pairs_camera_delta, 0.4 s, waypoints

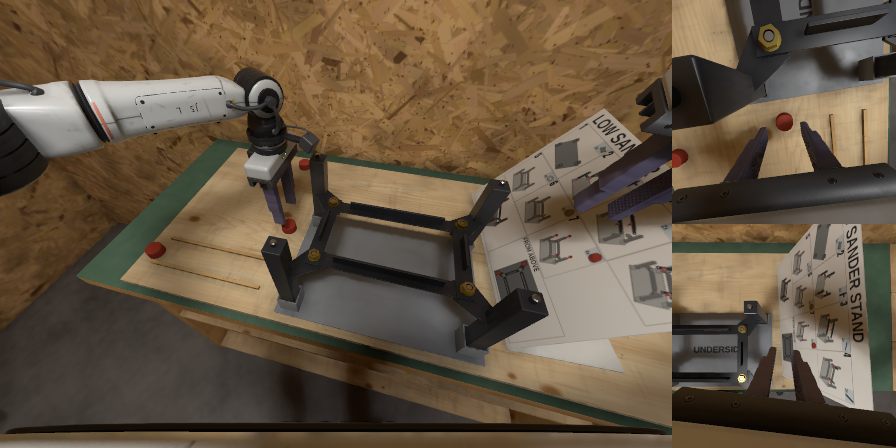R 340 -26 311, 7 45 89, 92 31 -23, 27. L -120 -36 579, 0 65 76, -26 74 -62, 56. Base. Head 0 50. Camera 505, 0 -64 -77

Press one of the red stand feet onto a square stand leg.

R: position x=+0 y=+0 z=+0 rotation rx=+0.1 ry=+0.0 rz=+0.1 | L: position x=+0 y=+9 z=+11 rotation rx=+0.5 ry=-0.3 rz=-0.4 | base forward=+0 left=+0 turn_left=+0.0
